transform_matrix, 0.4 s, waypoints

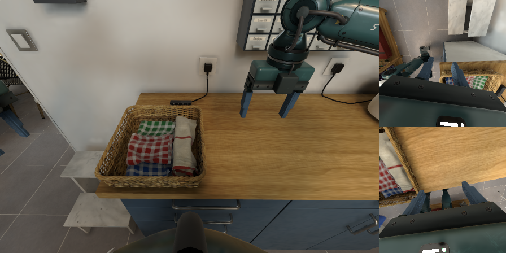R 436 -184 1115, 1 1 -100, 0 -100 -1, 90. L 352 393 1101, 1 0 -100, 97 -26 1, 44. Base. Head 0 42. Camera 113 0 1357, 74 0 -67, 0 -100 0
right matrix: 1.000 0.003 0.007 0.436 0.003 -1.000 0.007 -0.184 0.007 -0.007 -1.000 1.115; gripper: 0.090
left matrix: 0.257 0.966 0.006 0.352 0.966 -0.257 0.001 0.393 0.003 0.005 -1.000 1.101; gripper: 0.044
base: 0.000 0.000 0.000
head: 0.001 0.733

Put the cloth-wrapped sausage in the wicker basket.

done
